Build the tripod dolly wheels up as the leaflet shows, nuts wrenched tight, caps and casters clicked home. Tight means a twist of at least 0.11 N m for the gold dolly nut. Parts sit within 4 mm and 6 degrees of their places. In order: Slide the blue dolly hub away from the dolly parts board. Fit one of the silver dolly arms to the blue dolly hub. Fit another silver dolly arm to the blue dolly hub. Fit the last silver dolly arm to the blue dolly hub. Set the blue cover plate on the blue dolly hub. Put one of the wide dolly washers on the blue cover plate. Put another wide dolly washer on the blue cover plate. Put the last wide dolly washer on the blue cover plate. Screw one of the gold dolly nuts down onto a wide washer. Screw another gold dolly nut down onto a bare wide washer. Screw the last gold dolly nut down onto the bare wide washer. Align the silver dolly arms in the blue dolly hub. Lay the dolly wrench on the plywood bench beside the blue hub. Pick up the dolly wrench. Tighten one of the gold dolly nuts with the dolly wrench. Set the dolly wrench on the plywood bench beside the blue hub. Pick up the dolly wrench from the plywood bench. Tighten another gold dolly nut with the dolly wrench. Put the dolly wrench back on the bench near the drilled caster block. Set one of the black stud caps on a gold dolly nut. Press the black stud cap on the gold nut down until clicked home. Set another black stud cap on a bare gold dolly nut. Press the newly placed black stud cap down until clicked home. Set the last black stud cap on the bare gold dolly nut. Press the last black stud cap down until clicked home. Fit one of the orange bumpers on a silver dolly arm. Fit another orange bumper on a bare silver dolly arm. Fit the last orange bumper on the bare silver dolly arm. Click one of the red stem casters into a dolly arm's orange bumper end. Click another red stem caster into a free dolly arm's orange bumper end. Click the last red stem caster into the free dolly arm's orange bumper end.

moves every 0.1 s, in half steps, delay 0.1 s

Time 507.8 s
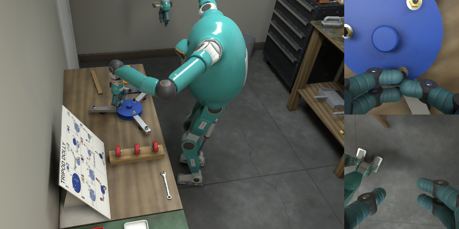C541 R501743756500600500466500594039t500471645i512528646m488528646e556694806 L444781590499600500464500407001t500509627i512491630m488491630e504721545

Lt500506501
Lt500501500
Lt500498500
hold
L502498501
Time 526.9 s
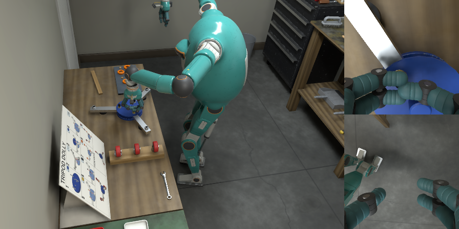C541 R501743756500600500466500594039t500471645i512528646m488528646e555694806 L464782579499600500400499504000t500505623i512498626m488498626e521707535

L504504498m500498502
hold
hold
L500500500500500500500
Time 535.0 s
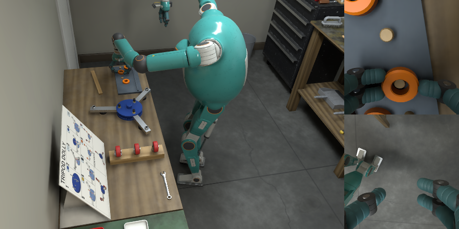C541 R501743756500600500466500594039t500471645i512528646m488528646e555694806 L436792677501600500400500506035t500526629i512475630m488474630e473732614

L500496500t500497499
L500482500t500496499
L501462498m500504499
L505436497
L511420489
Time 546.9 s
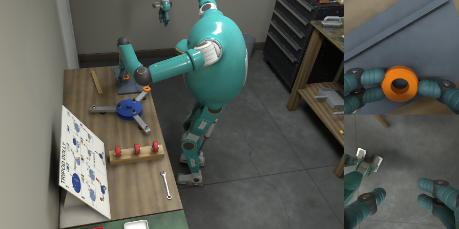C541 R501743756500600500466500594039t500471645i512528646m488528646e555694806 L446783653500600500466500406035t500526629i512474630m488474630e477733587

L461450439
L450476421500498497500
L448492414
L445500411500498497500
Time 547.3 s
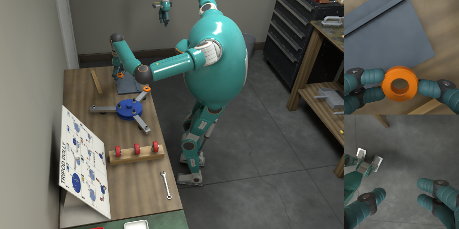C541 R501743756500600500466500594039t500471645i512528646m488528646e555694806 L437774640501600500468500405035t500526629i512474630m488474630e478726580

L445500414501498498500
L448502414
L446502413501500498500
L445500411
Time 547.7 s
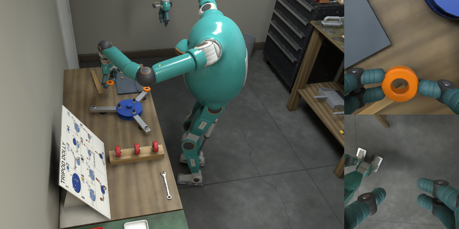C541 R501743756500600500466500594039t500471645i512528646m488528646e555694806 L426774621502600501469501405035t500526629i512474630m488474630e481723573

L444500413498498499500
L446500413498498499500
L448502414
L452512422500498500500
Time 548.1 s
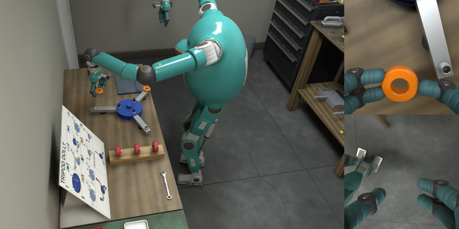C541 R501743756500600500466500594039t500471645i512528646m488528646e555694806 L414774601504600501469502405035t500526629i512474630m488474630e481721572

L458524434
L474532459
L489532481
L497520498
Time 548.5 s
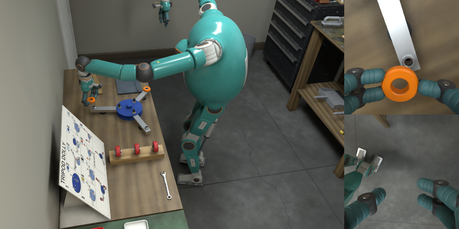C541 R500743756500600500466500594039t500471645i512528646m488528646e555694806 L407779590505600501470503405035t500526629i512474630m488474630e478721577

L498506499
hold
L500500500
L503502500
L508506493
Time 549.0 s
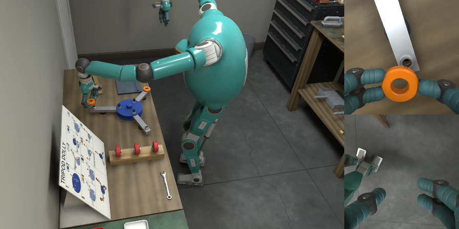C541 R501743756500600500466500594039t500471645i512528646m488528646e555694806 L407781589504600501470502405035t500526629i512474630m488474630e478722578

L514510488500500497500
L517512485
L515510487
L511506493
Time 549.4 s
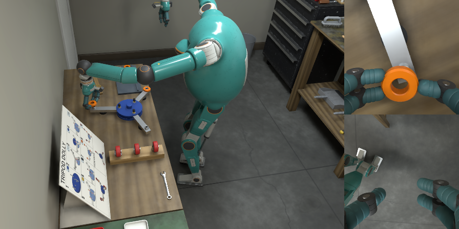C541 R501743756500600500466500594039t500471645i512528646m488528646e555694806 L409782587505600501470502405035t500526629i512474630m488474630e480723575

L504502498
hold
hold
L500502500
L498508499
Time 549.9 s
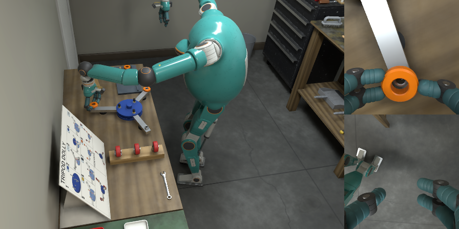C541 R501743756500600500466500594039t500471645i512528646m488528646e555694806 L411783586505600501470502405035t500526629i512474630m488474630e481723573

L498512499
L500512500
L500510500
L500512500
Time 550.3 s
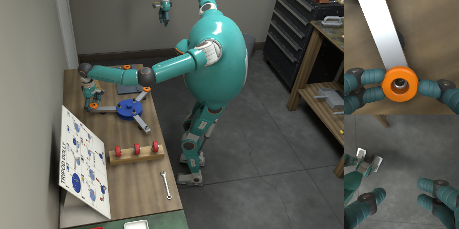C541 R501743756500600500466500594039t500471645i512528646m488528646e555694806 L411785586505600501470502405035t500526629i512474630m488474630e481724573

L500512500
L500512500
L500510500
L500510500t500496499i500505498
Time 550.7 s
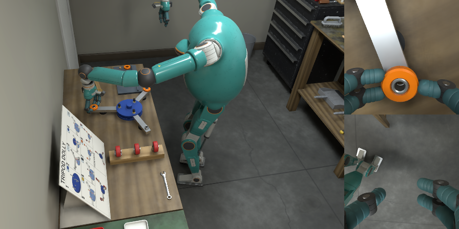C541 R501743756500600500466500594039t500471645i512528646m488528646e555694806 L411788586505600501470502405035t500526629i512474630m488474630e481725574

hold
L500500500
hold
hold
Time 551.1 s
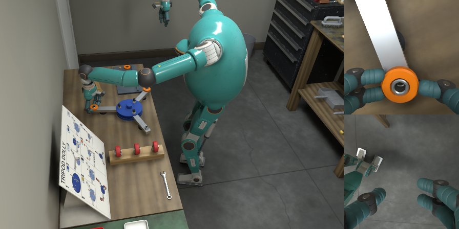C541 R501743756500600500466500594039t500471645i512528646m488528646e555694806 L411788586505600501470502405034t500526629i512474630m488475630e481725574

hold
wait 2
Lt500498499i500503499m500502499
Lt500499500i500501500m500501500
Lt500501500i500499500m500499500
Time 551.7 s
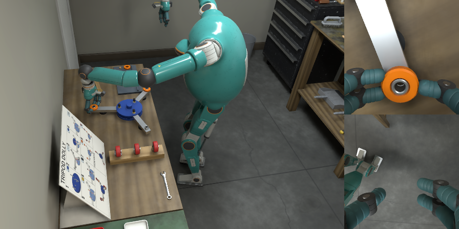C541 R501743756500600500466500594039t500471645i512528646m488528646e555694806 L411788586505600501470502405035t500526629i512474630m488474630e481725574

Lt500502500i500497500m500497500
Lt500504500i500496500m500496500
Lt500504501i500496500m500496500
Lt500504500
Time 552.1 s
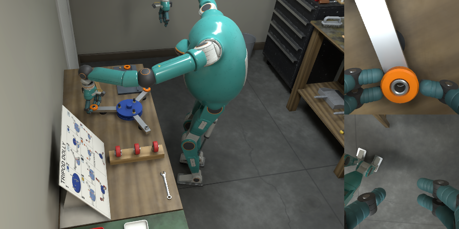C541 R501743756500600500466500594039t500471645i512528646m488528646e555694806 L411788586505600501470502405041t500529629i512471630m488471630e481725574

hold
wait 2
L498494499
L500480500t500501501m500499501
L503466505500504500500
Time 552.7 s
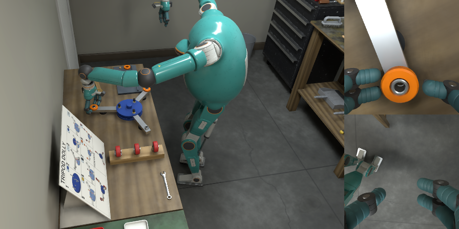C541 R501743756500600500466500594039t500471645i512528646m488528646e555694806 L411788586505600501470502405046t500532629i512469630m488469630e481725574

L508456522500516500500
L514460544501534498500
L523474574503554500500
L533492594503568502500
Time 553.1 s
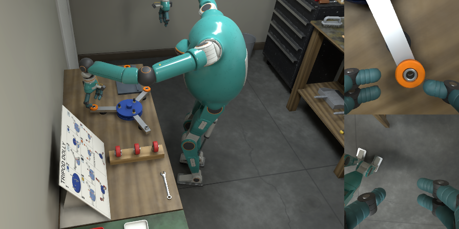C541 R501743756500600500466500594039t500471645i512528646m488528646e555694806 L412779591505600500458502409047t500533630i512469630m488468631e481722572

L537500602503576502500
L535500601504576501500
L534498603504576501500
L536500604504576501500
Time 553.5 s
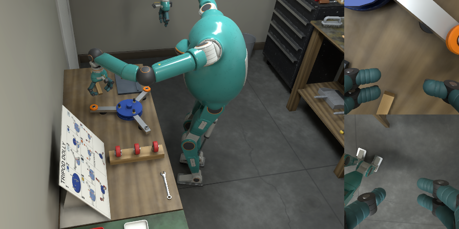C541 R501743756500600500466500594039t500471645i512528646m488528646e555694806 L419778612504600500417503444047t500533630i512469630m488468631e480723574

L534500603502574501500
L534500603502574501500
L534500603504574501500
L536500604504576501500
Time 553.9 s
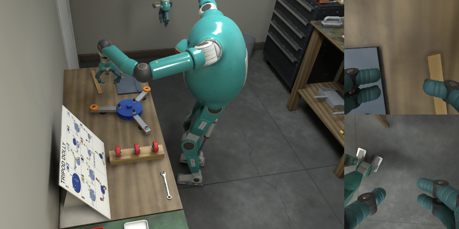C541 R501743756500600500466500594039t500471645i512528646m488528646e555694806 L426778634503600499400502497047t500533630i512469630m488468631e476723582

L534500603502576501500
L534500603502576501500
L534500603502576501500
L534500603502576501500
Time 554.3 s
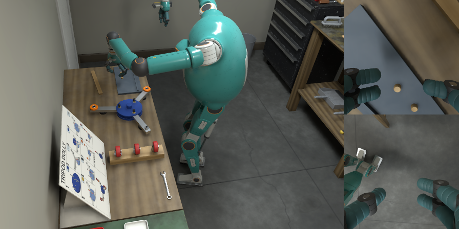C541 R501743756500600500466500594039t500471645i512528646m488528646e555694806 L434778657502600499414502551047t500533630i512469630m488468631e473724595

L535500601502574501500
L534504600502572501500
L530514592502568501500
L523524574502556501500
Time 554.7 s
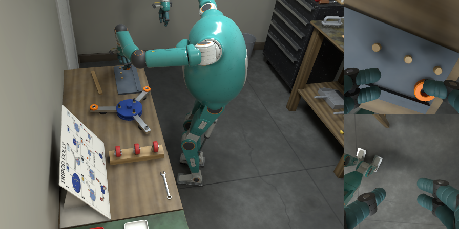C541 R501743756500600500466500594039t500471645i512528646m488528646e555694806 L441779679500600499454501589047t500533630i512469630m488468631e471723612

L514530544502534501500
L506528518502514501500
L503516502
L500504500
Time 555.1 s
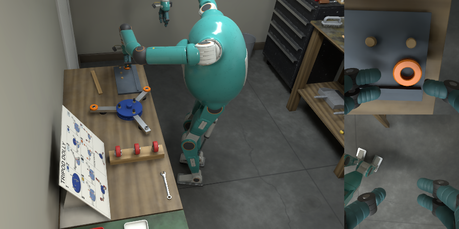C541 R501743756500600500466500594039t500471645i512528646m488528646e555694806 L444784690500600500481500598047t500533630i512469630m488468631e473725622

hold
hold
L498504506500502500500
L494506511500506497500
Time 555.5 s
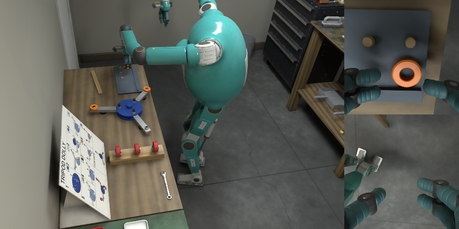C541 R501743756500600500466500594039t500471645i512528646m488528646e555694806 L444785690499600500481500598047t500533630i512469630m488468631e473725622

hold
L500502503500502500500
hold
L500500500
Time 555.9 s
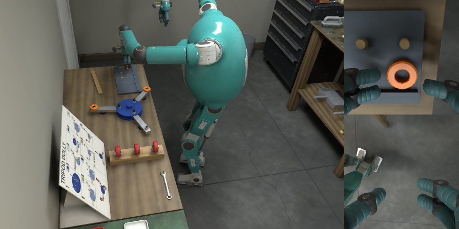C541 R501743756500600500466500594039t500471645i512528646m488528646e555694806 L444786692500600500484500599047t500533630i512469630m488468631e473725624

hold
L500504500
L500510500
L500512500
L500512500
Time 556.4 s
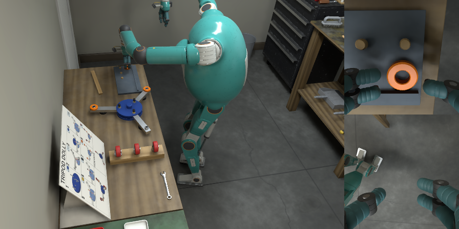C541 R501743756500600500466500594039t500471645i512528646m488528646e555694806 L444787692500600500484500599047t500533630i512469630m488468631e473726624

L500512500
L500512500
L500512500
L500512500
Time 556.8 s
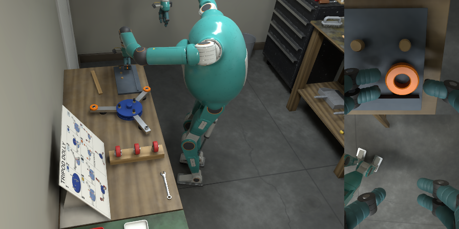C541 R501743756500600500466500594039t500471645i512528646m488528646e555694806 L444789692500600500484500599047t500533630i512469630m488468631e473727624

L500512500
L500512500
L500512500
L500510500
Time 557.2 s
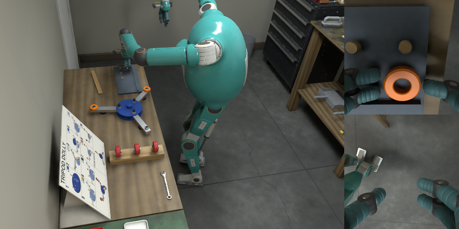C541 R501743756500600500466500594039t500471645i512528646m488528646e555694806 L444792692500600500484500599047t500533630i512469630m488468631e474728624

L500500500
hold
Lt500499500
hold
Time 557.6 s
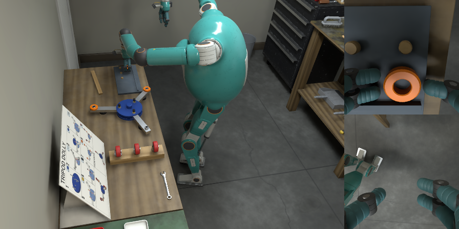C541 R501743756500600500466500594039t500471645i512528646m488528646e555694806 L444792692500600500484500599047t500533629i512469630m488468630e474728624

hold
hold
Lt500493500i500505500m500505500
Lt500491500
Lt500494500m500505500
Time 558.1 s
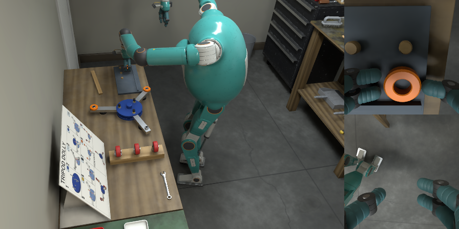C541 R501743756500600500466500594039t500471645i512528646m488528646e555694806 L444792692500600500484500599042t500529630i512471630m488470631e474728624

Lt500497500i500505500m500505500
Lt500503500i500500501m500501500
Lt500501499i500501499m500501499
Lt500498498i500502499m500502499
Lt500495498i500503499m500503499
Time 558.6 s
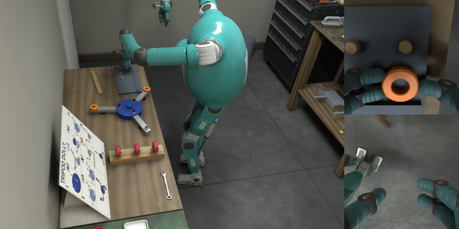C541 R501743756500600500466500594039t500471645i512528646m488528646e555694806 L444792692500600500484500599037t500528630i512473631m488474631e474728624

Lm500503499
Lt500495499i500504499m500504499
hold
hold
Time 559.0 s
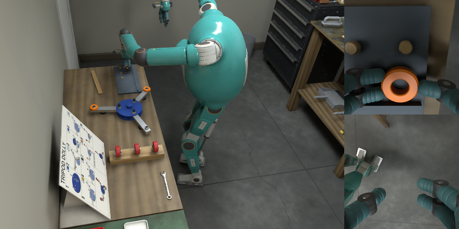C541 R501743756500600500466500594039t500471645i512528646m488528646e555694806 L444792692500600500484500599035t500526629i512474630m488474630e474729624

L500482500m500504499
L501460498i500504499
L501432493
L505418481
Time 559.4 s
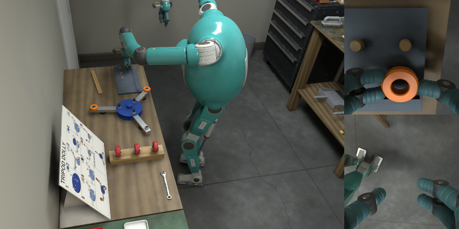C541 R501743756500600500466500594039t500471645i512528646m488528646e555694806 L444788692500600500484500599034t500526629i512474630m488475630e473726624

L515432448500502500500
L524462414500506500500
L528484395500506500500
L531494392500506500500
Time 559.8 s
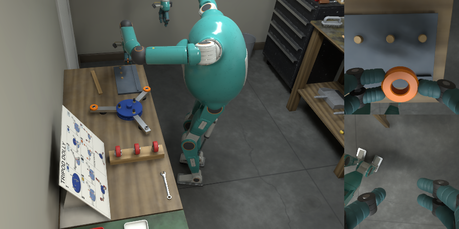C541 R501743756500600500466500594039t500471645i512528646m488528646e555694806 L447774681499600500486500599034t500526629i512474630m488475630e471720611

L532500391500506500500
L531502392500506500500
L531502392500506500500
L531502392498508499500
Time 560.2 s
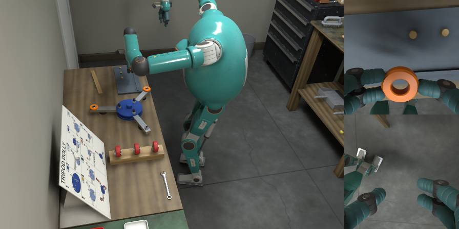C541 R501743756500600500466500594039t500471645i512528646m488528646e555694806 L454773658498600501490499600034t500526629i512474630m488475630e475720586

L531500392498508499500
L531500392500506500500
L532500393501506498500
L531500392500506500500
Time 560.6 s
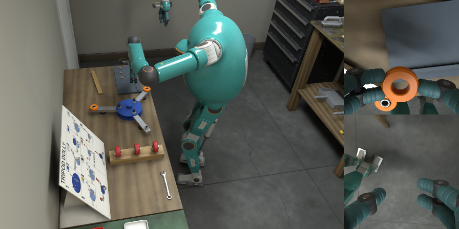C541 R501743756500600500466500594039t500471645i512528646m488528646e555694806 L461774634498600501496499600034t500526629i512474630m488475630e485718564

L530500394500506500500
L531502392500506500500
L532502393500506500500
L531500392500506500500
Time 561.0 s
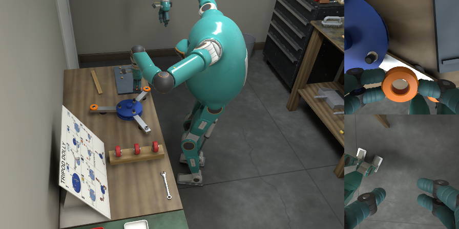C541 R501743756500600500466500594039t500471645i512528646m488528646e555694806 L468774611497600501500499600034t500526629i512474630m488475630e504711545

L529500391500506500500
L531500392500506500500
L532500391500506500500
L532500391500506500500
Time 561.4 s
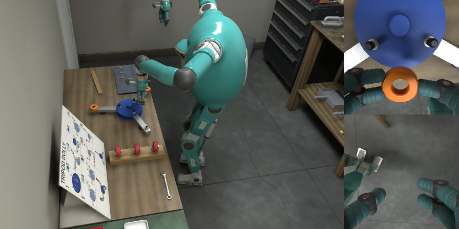C541 R501743756500600500466500594039t500471645i512528646m488528646e555694806 L475774588497600501505499600034t500526629i512474630m488475630e526697535

L532500391500506500500
L531502392500506500500
L529512398499506502500
L526522411499506502500e535476507
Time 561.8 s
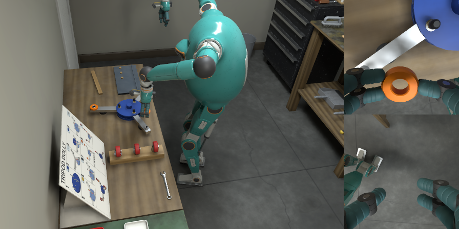C541 R501743756500600500466500594039t500471645i512528646m488528646e555694806 L482774564497600501510499600034t500526629i512474630m488475630e543681536

L517532442
L507534475500502500500
L502524494
hold
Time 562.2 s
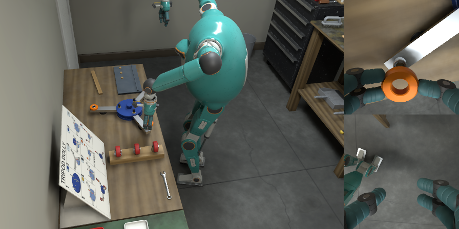C541 R501743756500600500466500594039t500471645i512528646m488528646e555694806 L486780551496600501513499599034t500526629i512474630m488475630e547679537

hold
hold
L494504501
L488510503497502500500
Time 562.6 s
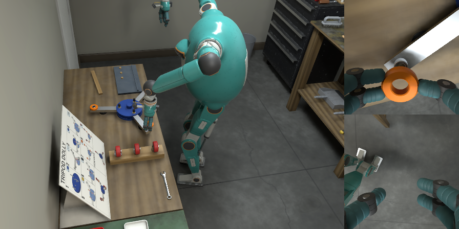C541 R501743756500600500466500594039t500471645i512528646m488528646e555694806 L486781551496600501513499599034t500526629i512474630m488475630e546679536

L485512503
L486510502499500502500
L492504501499500502500
hold
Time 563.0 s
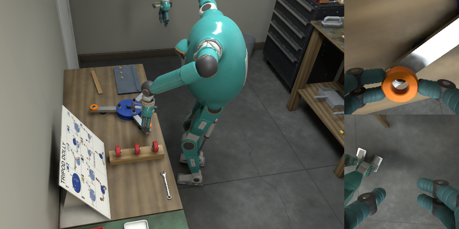C541 R500743756500600500466500594039t500471645i512528646m488528646e555694806 L483783551496600500513501599034t500526629i512474630m488475630e544682535

L500500500
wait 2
L500506500
L500510500
L498512499
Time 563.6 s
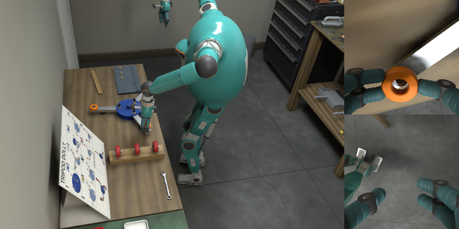C541 R501743756500600500466500594039t500471645i512528646m488528646e555694806 L482783552496600500513501599034t500526629i512474630m488475630e543682535

L498510499
L500512500
L502512501
L500512500
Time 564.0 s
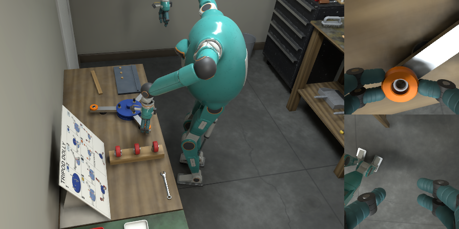C541 R501743756500600500466500594039t500471645i512528646m488528646e555694806 L482786551496600500513501599034t500526629i512474630m488475630e542683535

L500512500
L500512500
L500500500
hold
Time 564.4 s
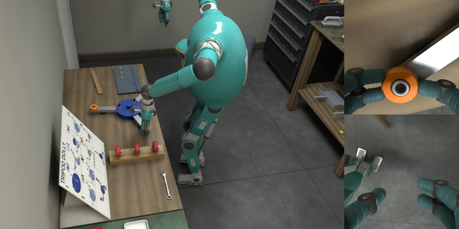C541 R501743756500600500466500594039t500471645i512528646m488528646e555694806 L482788551495600499513501599034t500526629i512474630m488475629e541685535

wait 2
Lt500496499i500505498
hold
R498500499t500502500i500498500m500498500 Li500504498
R491502488500512500500t500503500 Lt500498500i500502500m500501500
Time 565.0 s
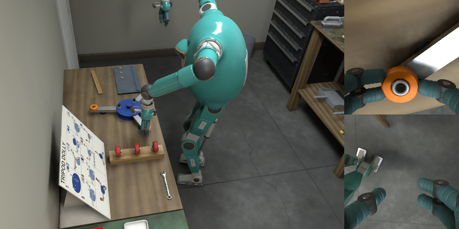C541 R501743756500600500466500594039t500471645i512528646m488528646e555694806 L482787551496600499513501599034t500526629i512474630m488475630e541684535

R481506472500528500500t500501500i500499500m500499500 L502500501t500501500i500499500m500499500
R467514451500550500500t500504499i500497499m500497499 L500488500t500502500i500498500m500498500
R456518433500566500500t500500501i500500501m500500501 L500472500t500503500i500497500m500497500
R449520422500576500500i500500501 L500446500t500504500i500496500m500496500
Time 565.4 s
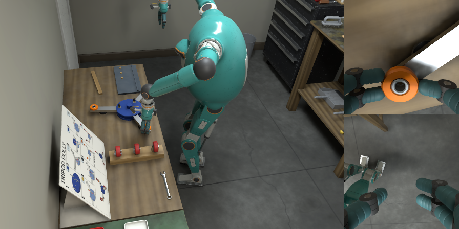C541 R497744750500600500486500599035t500473645i512526646m488526646e546697805 L482786552496600500513501599037t500527630i512473630m488474630e542684535

R446520420500582500500t500498501m500501501 L499426502t500504500m500496500
R446520417500584500500t500499500 L499408512
R446520417500584500500i500500499 L497402526501500498500t500502500
R446522417500586500500 L497412553
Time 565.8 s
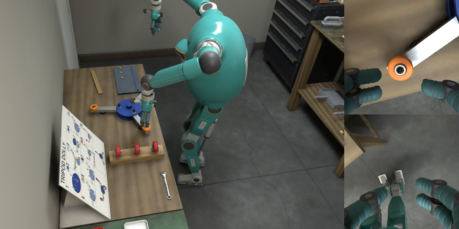C541 R485749733500600500542499591036t500473646i512526647m488526647e524704795 L482772552495600499513501599045t500531630i512469630m488470630e548677537

R444522419499586502500 L496434580500500497500
R444522419499584502500 L495450598501500496500
R444520419500584500500 L491456602
R446520417500584500500 L493458603501500496500
